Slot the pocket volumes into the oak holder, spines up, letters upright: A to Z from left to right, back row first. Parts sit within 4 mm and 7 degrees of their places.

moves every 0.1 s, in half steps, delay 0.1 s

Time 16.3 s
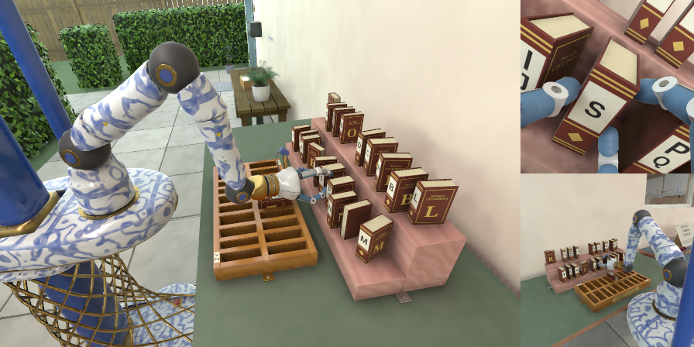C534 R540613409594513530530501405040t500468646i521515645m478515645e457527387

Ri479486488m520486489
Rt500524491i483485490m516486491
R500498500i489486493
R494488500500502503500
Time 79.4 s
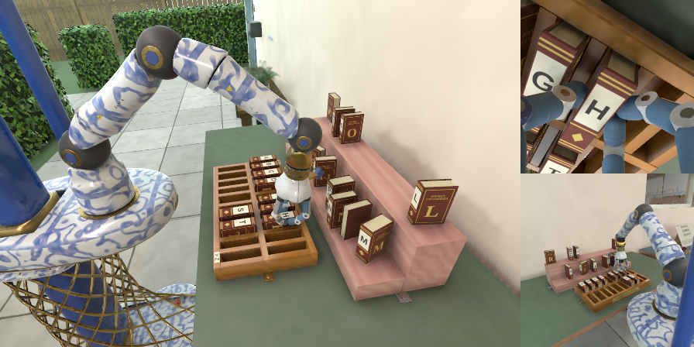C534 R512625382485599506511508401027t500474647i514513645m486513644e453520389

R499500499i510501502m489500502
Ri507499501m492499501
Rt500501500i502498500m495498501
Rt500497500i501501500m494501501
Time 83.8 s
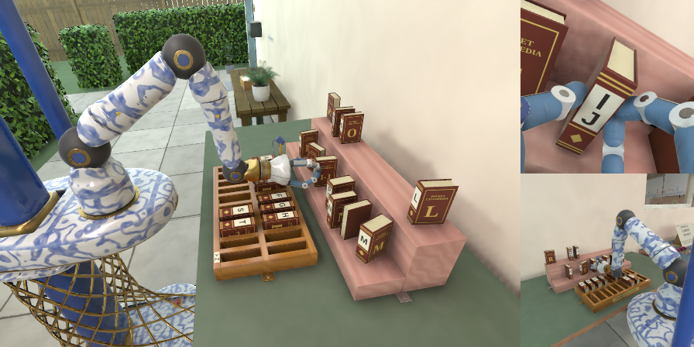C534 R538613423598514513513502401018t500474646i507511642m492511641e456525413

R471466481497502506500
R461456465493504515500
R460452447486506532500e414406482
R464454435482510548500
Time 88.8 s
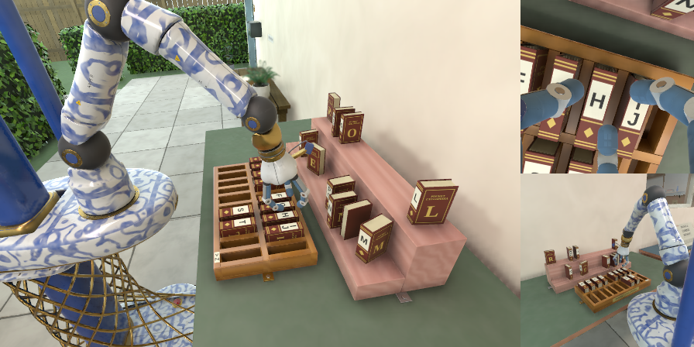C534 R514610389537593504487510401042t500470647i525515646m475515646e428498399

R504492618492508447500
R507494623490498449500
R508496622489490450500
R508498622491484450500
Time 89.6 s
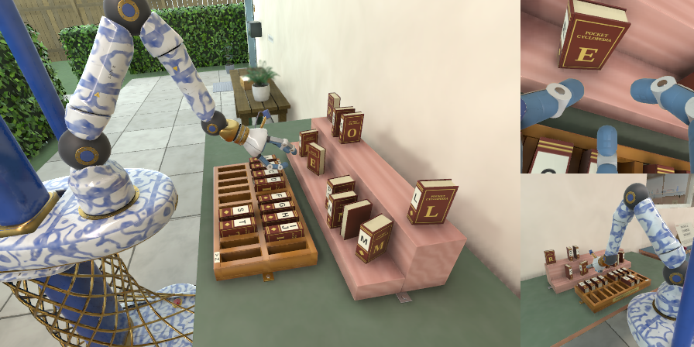C534 R518607443590543509508505400043t500470647i526515646m474515646e432506428

R517504605503462459500e554568551
R517508588505468465500e548566540
R519508564505478476500e537554528
R519508540503488489500e524534516
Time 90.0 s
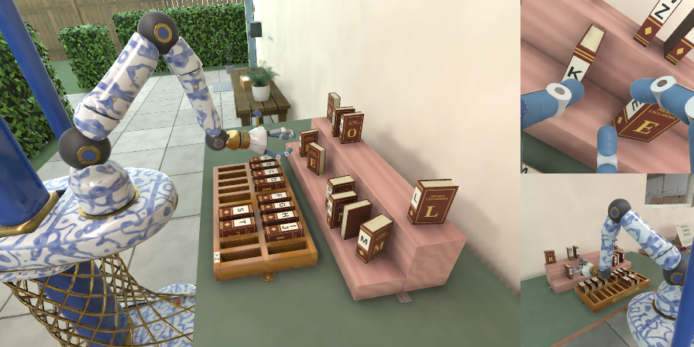C534 R521607463593519531531502405043t500470647i526515646m474515646e439517436

R515506519502494496500e513518507
hold
R503500500
hold
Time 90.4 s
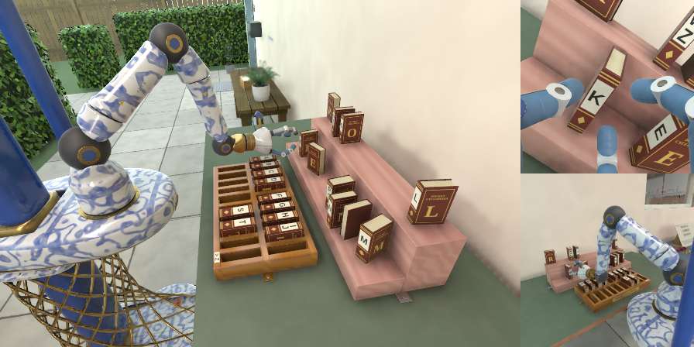C534 R524608469592514536536502407043t500470647i526515646m474515646e442521438

hold
R511506503500506500500
R525512506500510500500
R537518509
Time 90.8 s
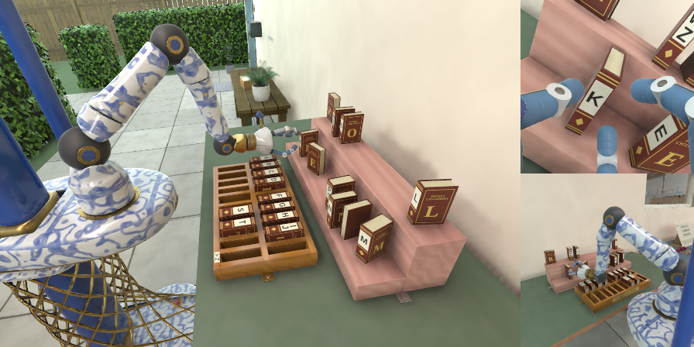C534 R525609469593514534534502406043t500470647i526515646m474515646e443522439

R541520508500502500500t500503500i498499500m502499500
R532518505t500508500i493496500m507496500
R520510503t500512500i490494500m510494500
R510504502t500501500i498499500m502499500
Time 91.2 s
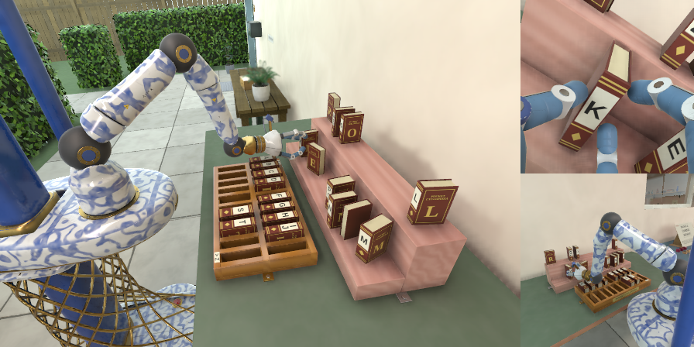C534 R533613471594514532532502405034t500476647i522513647m478513646e446528440

Rt500505497i494496497m506496497
Rt500513493i487491492m513491492
Rt500519491i481488488m519487488
Ri485488491m515488491
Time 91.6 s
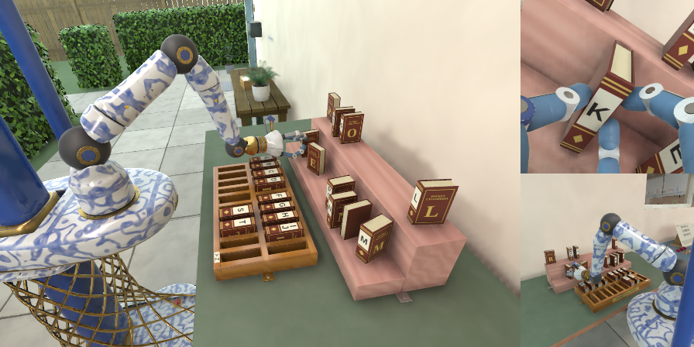C534 R534613471594514532532502405019t500478646i511511643m489511643e447529440

Rt500520491i491488494m509488494
R499498499i496488496m504488496
R493496498t500519491i497487496m503487496
R487490495
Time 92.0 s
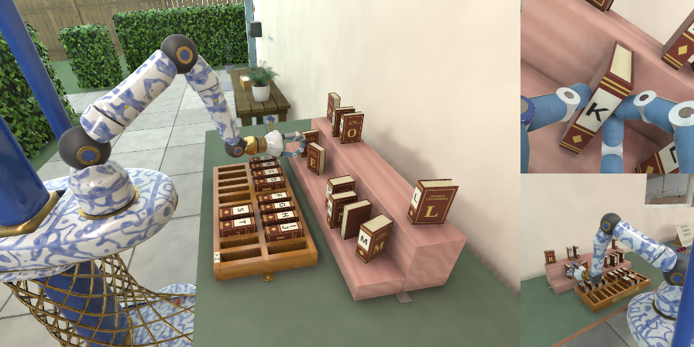C534 R534613471594514532532502405016t500478646i508510642m492510642e447528440

R473478489500502503500i498486496m502486496
R462466481497502508500
R457450463495502524500t500519492i491490493m510490493
R458438446492502541500
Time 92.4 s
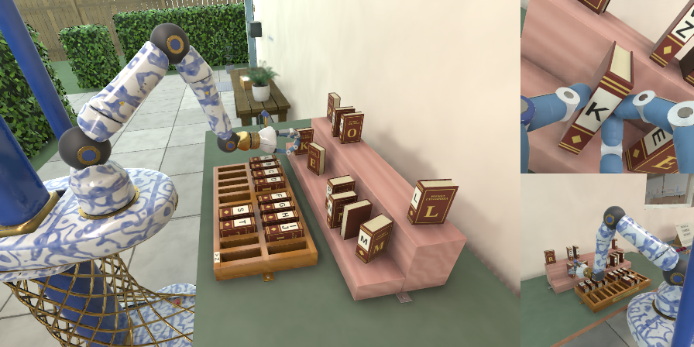C534 R527608467593520531531502405016t500478646i508510642m491510642e443522438

R462436431490504553500
R468442423490504559500
R475448416490504562500
R483452409488504563500
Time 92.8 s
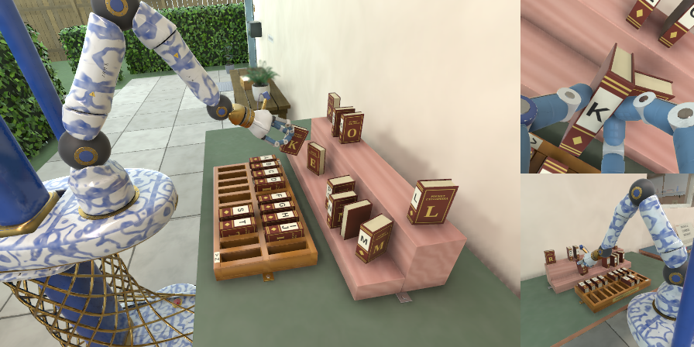C534 R519596452579556526527507404015t500478646i507511642m493511642e424499420

R487458402487504562500
R492464395486504560500
R496472394488504561500
R497478392490504559500
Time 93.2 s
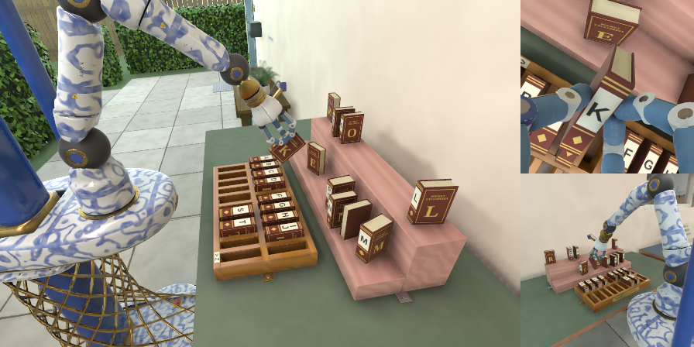C534 R515588427541590515519508402015t500478646i507511642m493511642e419494402

R500488387490504556500
R500496381490504553500
R500506378490504548500
R502516377490502542500
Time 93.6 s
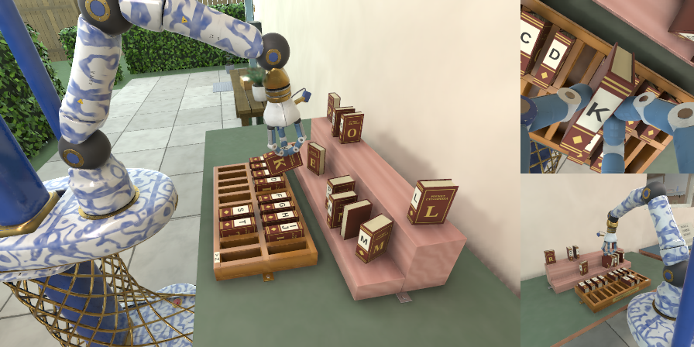C534 R514587401504600508513507401015t500478646i507511642m494511642e433502396

R505530377493502534500
R505542377495502524500e558556448
R503552384497502514500
R500562395498500504500
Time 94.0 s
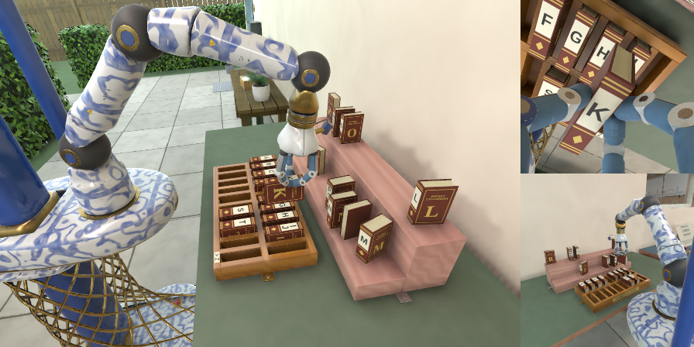C534 R515596374485599504511506401015t500478646i507511642m494511642e446514386

R501566419
R501562446
R501548472
R499532490
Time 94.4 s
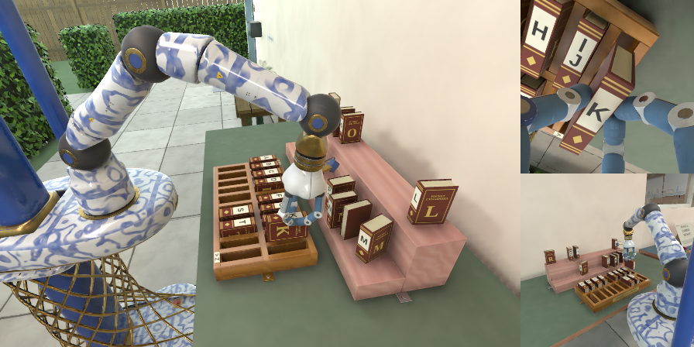C534 R515609361485599504511506401015t500478646i507511642m494511642e451520380

R499514499
R500504500
hold
hold
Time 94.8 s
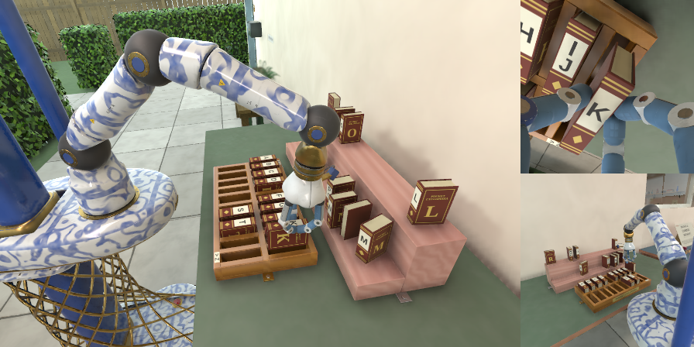C534 R515611361485599504511505401015t500478646i507511642m494511642e451520380

R500498500
hold
R500504500501500499500
R501516501504500499500
R503522500506500500500
R501522499504500499500
R500526500
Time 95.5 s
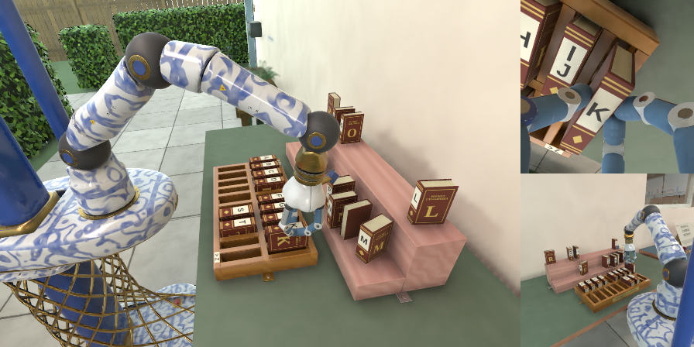C534 R515615361485599506512508401015t500478646i507511642m494511642e452522378

R499536501
R500538500t500516492i492492494m507492494
R500532500t500510496i500496499m500496499
R499520501t500502499i509499503m492501503
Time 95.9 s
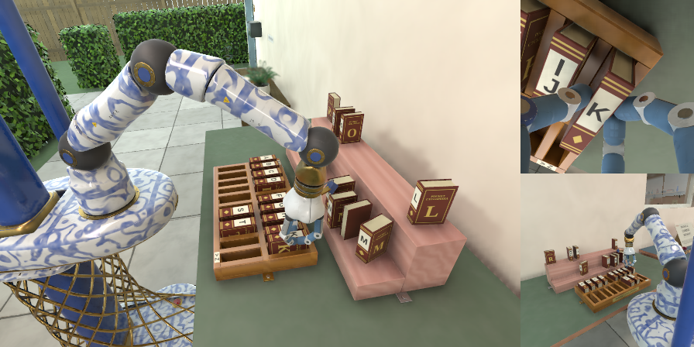C534 R515623361486599507512509401015t500479646i507511642m494511642e454525377

Rt500499501i513500505m489503505
R500500500t500499500i513500505m488502505
Ri510500503m489500503
Ri507500502m495498501
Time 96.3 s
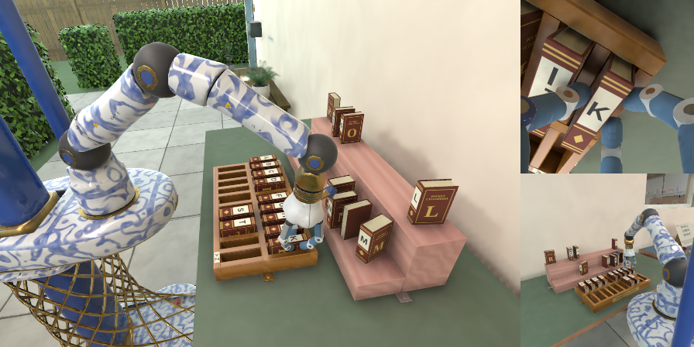C534 R515624361486599507512508401028t500477647i517512646m484513646e454526378

Rt500497500i508501501m496500500
hold
Rt500497499i502501499
Rt500498500i497501499
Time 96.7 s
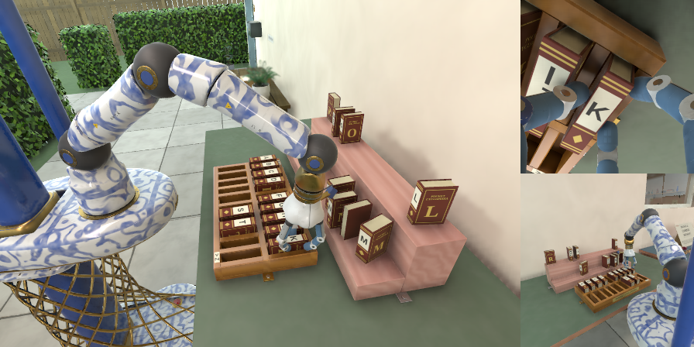C534 R515625361486599507512508401039t500474647i527513648m478513647e454526377

R500498500t500499500i496500499
Rt500500501
R501490499t500495500i503502499m496503499
R501480499m496503500
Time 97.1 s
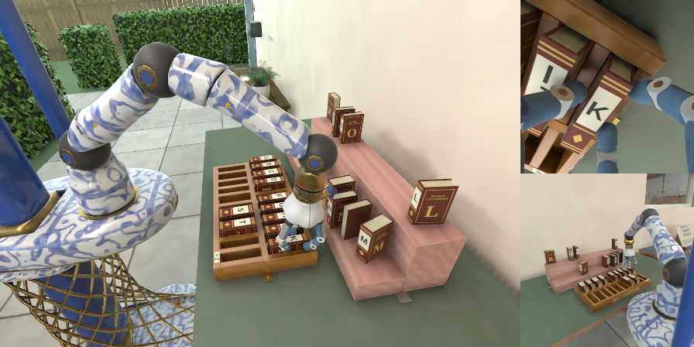C534 R515624361486599507512508401038t500473647i524513647m477513647e454526377

R500460506500496500500m496502500
R501438516499488501500t500499500
R503426530498464504500
R507428545501430507500
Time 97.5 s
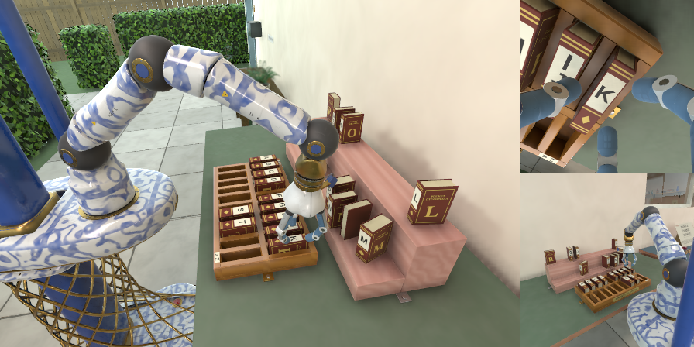C534 R515613363485599505519508402047t500468646i527515646m473516647e451521381

R510438557503406511500
R510450560502398514500
R510460563502396517500
R510466563502396520500
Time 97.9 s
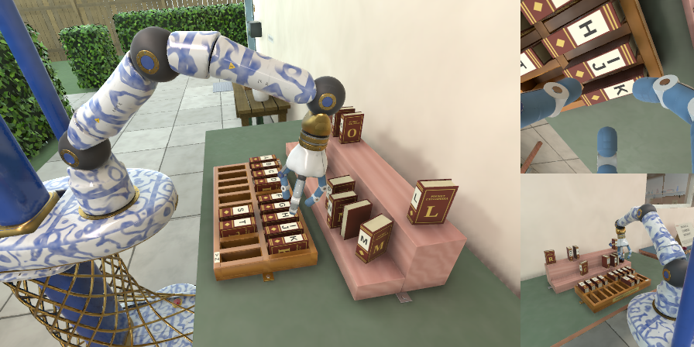C534 R517600375478597492578513438047t500469646i527515646m473516647e453520388

R510470563499398523500
R510474565498398524500
R509478568499398528500e513516543
R508480570498400530500e513516543
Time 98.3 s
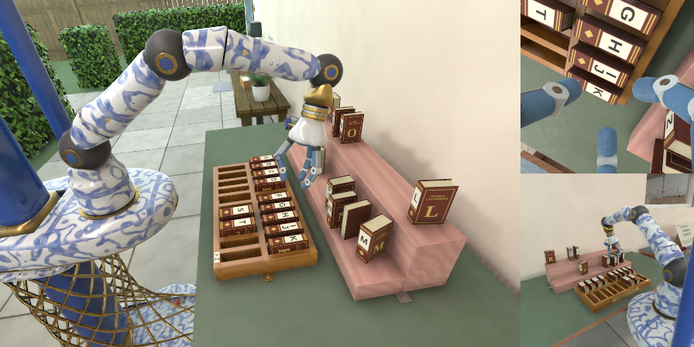C534 R519594389475593472595529511047t500469646i527516646m473516647e456523398

R509484568495402532500
R509488571493402537500
R509490574490402539500
R509494574486404541500
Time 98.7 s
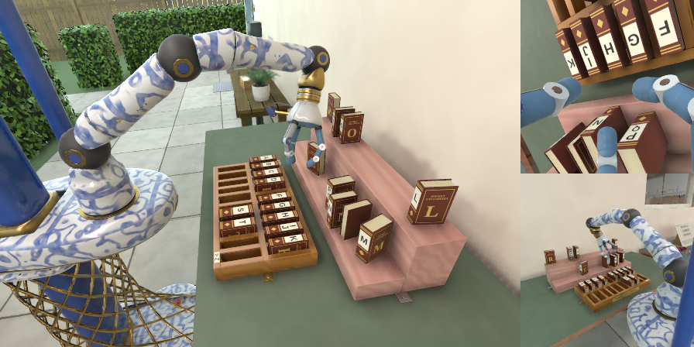C534 R521590404481585450552552568047t500469646i527516646m473516647e457527410

R508496575482406545500
R509500577476408547500
R509506577472412549500
R508508578468414550500
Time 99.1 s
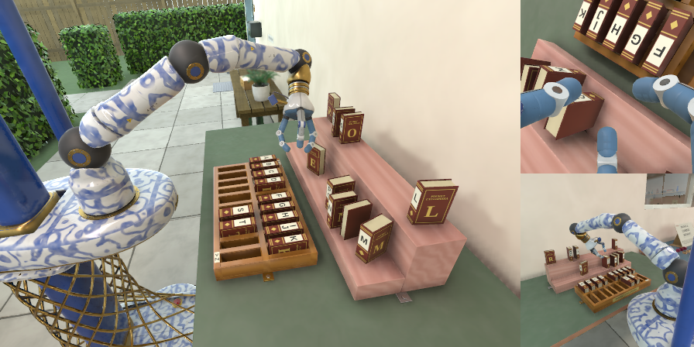C534 R524589421497571429477568569047t500469646i527516646m473516647e457533425

R509512579463418551500
R511516578458422551500
R509522577450428552500
R508526575445434549500
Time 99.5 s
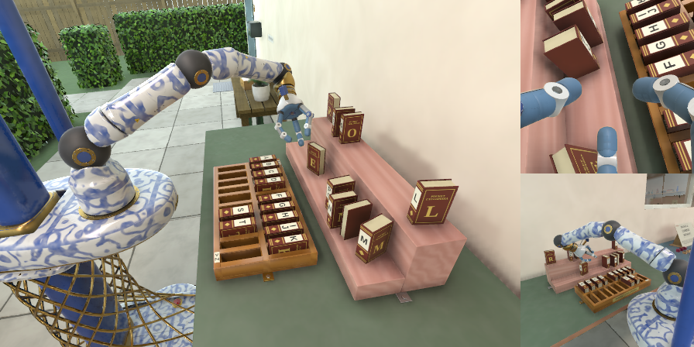C534 R527592438521550416422561517047t500469646i527516646m473516647e454541440

R511532572441438548500
R511538570437444544500
R511542561438454537500
R510544548445464530500
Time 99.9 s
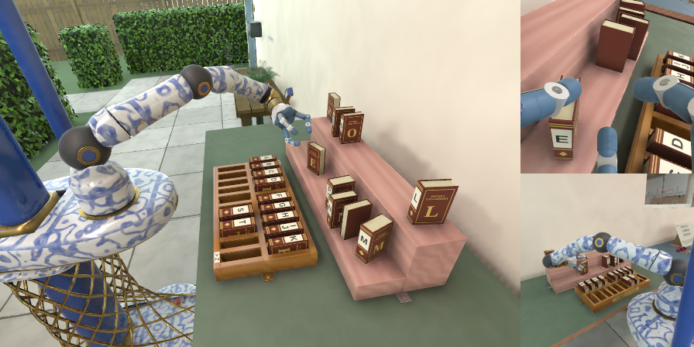C534 R529598454547521414412524458047t500469646i527516646m473516647e450555453

R509540530461476520500
R508532512481488509500
R506522500
R503510497
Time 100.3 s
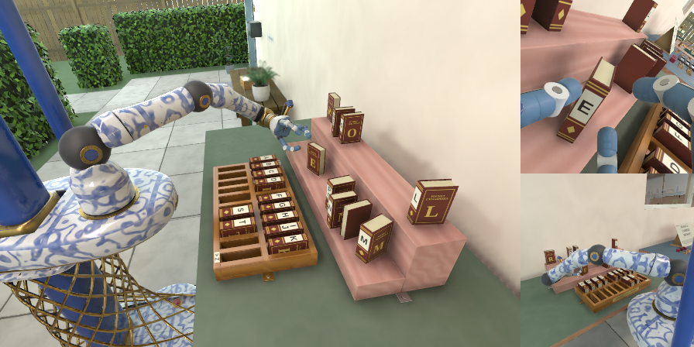C534 R531606460558507419418500442047t500469646i527516646m473516647e449563456

hold
hold
R507506490e509504492
R513514479e516510488
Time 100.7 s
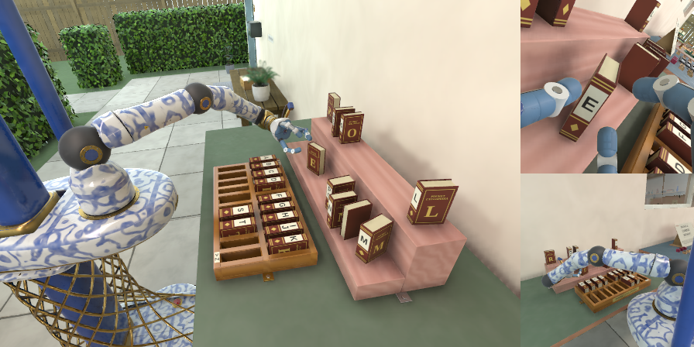C534 R532607459558507419418501442047t500469646i527516646m473516647e450564456

R518520469500502500500
R518520467t500502500i498499500m503499500
R513516473t500508500i493496500m508496500
R509510480t500512500i490495500m511494500
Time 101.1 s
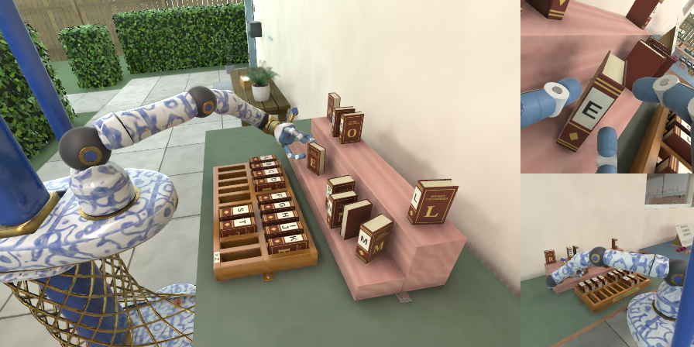C534 R535610454557507418418501443046t500469646i527515646m473516647e452565453

R505504490t500508500i493496500m506496500
Rt500505497i494496497m507495496
Rt500512493i486490491m515489490
Rt500520489i478485485m523485484
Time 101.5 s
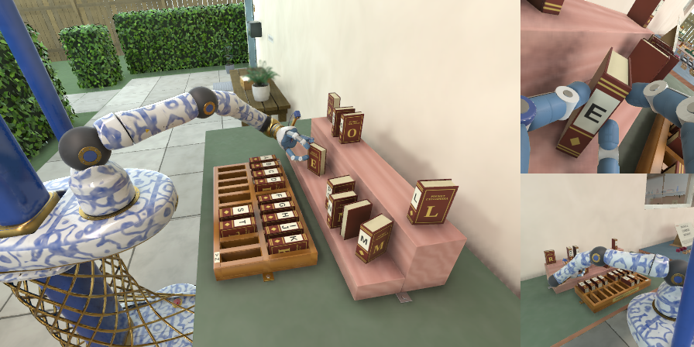C534 R537612451557507418418501443029t500476646i518512646m483512646e453565452

Rt500521490i483486489m517486489
Rt500523489i490486493m510486493
R500498500t500521490i489488492m511487492
R497490503504500499500
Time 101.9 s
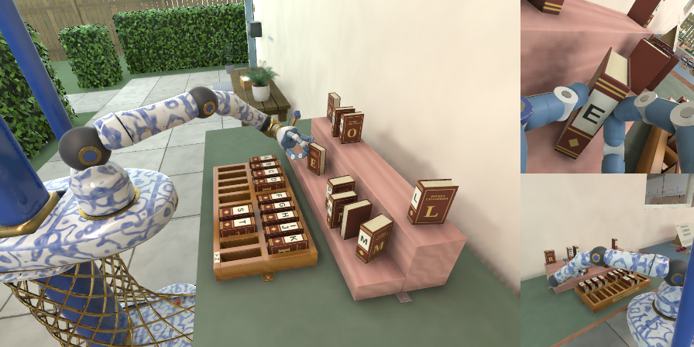C534 R537612451557507418418501443017t500476646i507510641m494510641e453565452

R496480504513504496500
R493470501529512489500
R492466497546520484500
R486464488562530475500
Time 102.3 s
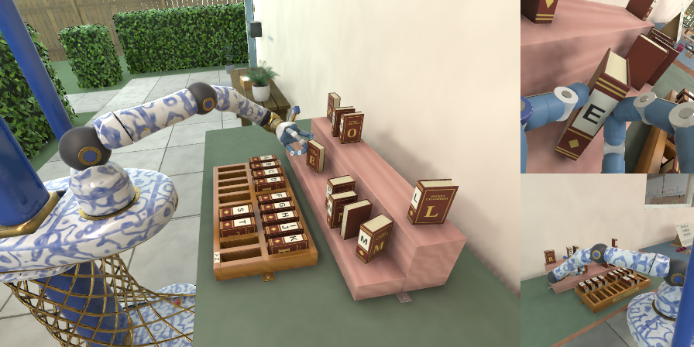C534 R536608452554514417416511447016t500476646i507510641m494511641e453561451

R482464481570540467500
R481466477569550462500
R481468471566560459500
R480472467562568458500e516454447
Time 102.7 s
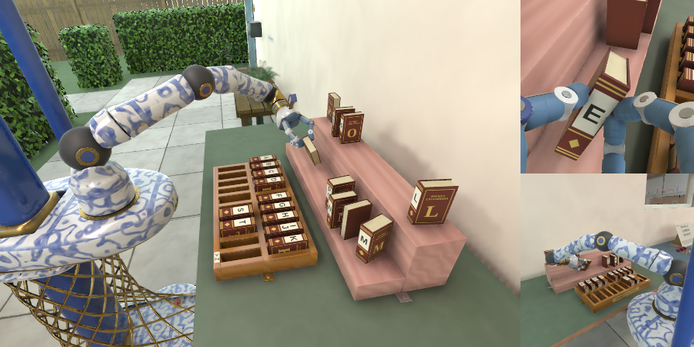C534 R532602448537545419414549487016t500476646i507511641m494511641e454547444

R478476465558574456500e514456442
R480480464549580456500
R478484465542584457500
R480486464536588460500
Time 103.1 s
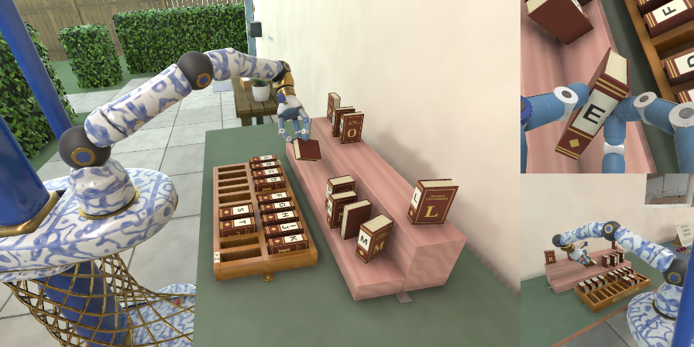C534 R527597441515571431446564554016t500476646i507511641m494511641e457537432

R478488463532590464500
R480490464526592464500
R481492466522596465500
R481494466519598468500
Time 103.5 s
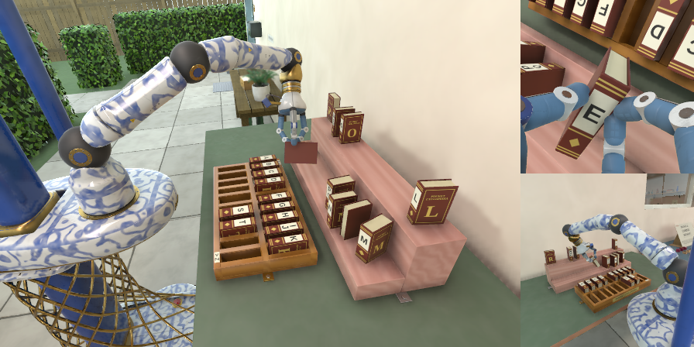C534 R521595434495586450524550583016t500476646i507511641m494511641e456528420

R483496467516598471500e494472450
R483498467512598472500i490487492m509486491e491472450
R484500468509598475500
R482502470509600478500
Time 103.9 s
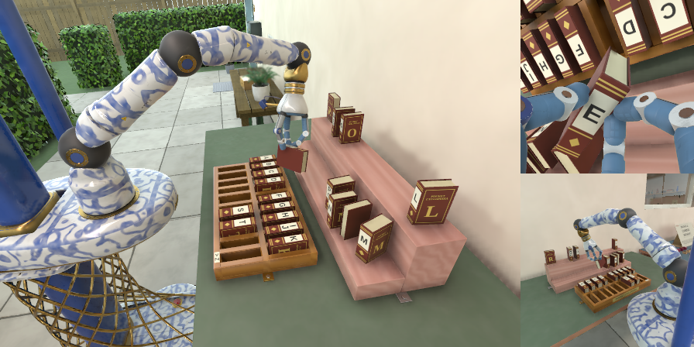C534 R517595427485594468584529546016t500476646i507510641m494510641e454522409

R484502471508602479500
R484504471505602482500
R484508474503600483500
R485514476503600486500
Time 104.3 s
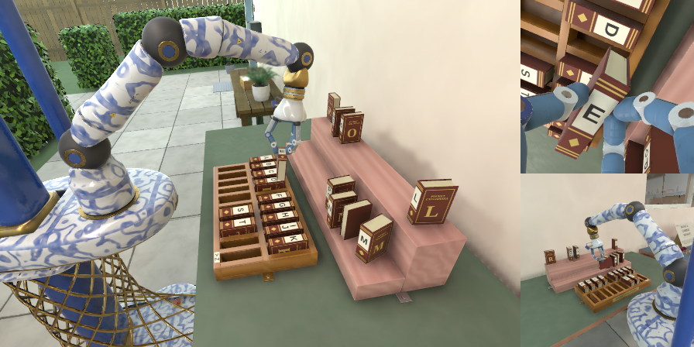C534 R513596421483598487595513473016t500476646i507510641m494510641e448514403

R486516477502602487500
R486522480502602490500
R486530483503598492500
R490540487502582493500
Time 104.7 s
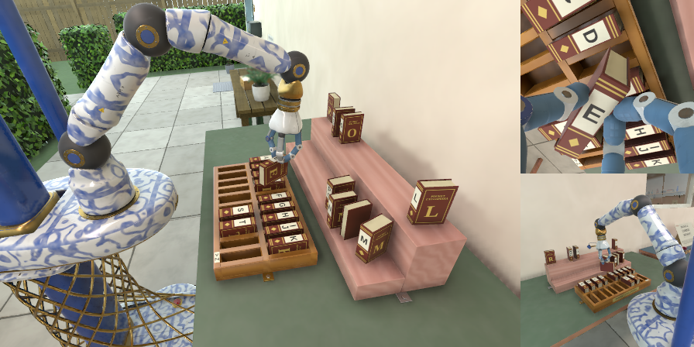C534 R511600417486599500558508419016t500476646i507510641m494510641e444510401

R495544491502564496500e496496493
R497540494501536499500
R499530496501512499500
R499516499
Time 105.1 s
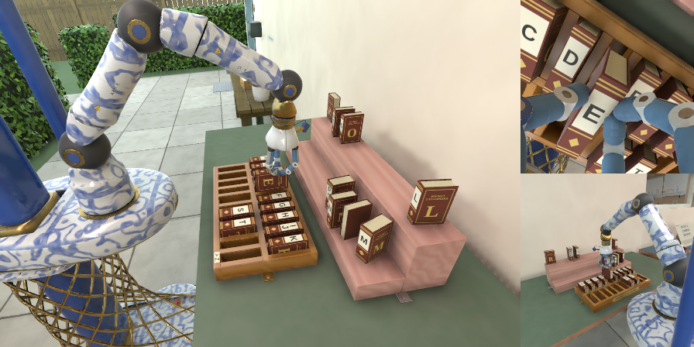C534 R509609415491599507514508401016t500476646i507510641m494510641e443509400

hold
hold
Ri491486492m509485491
R500500500
R500510500497500500500
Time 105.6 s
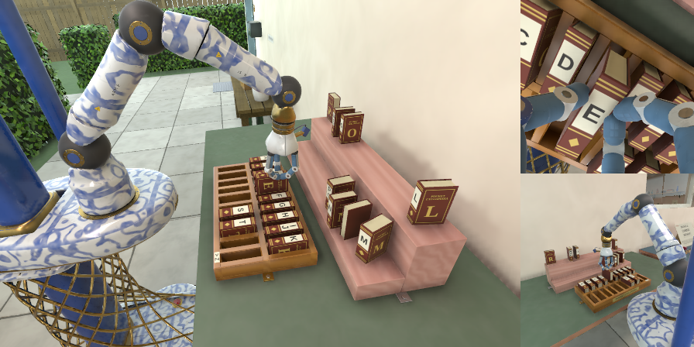C534 R509611415492599507513508401016t500476646i507510641m494510641e444510400

R500520500496500501500
R501522501
R500522500
R500530500
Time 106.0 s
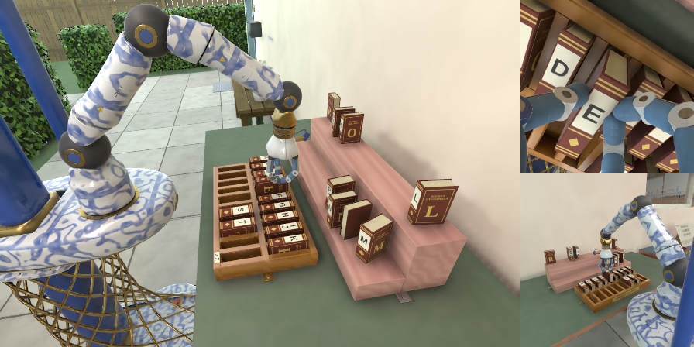C534 R510616415491599506513507401016t500476646i507510641m494510641e446512400

R500538500t500516493i493490494m507489493
R500536500t500506498i498496498m503496498
R499526499t500499500i501500500m499500500
R499514499499502499500
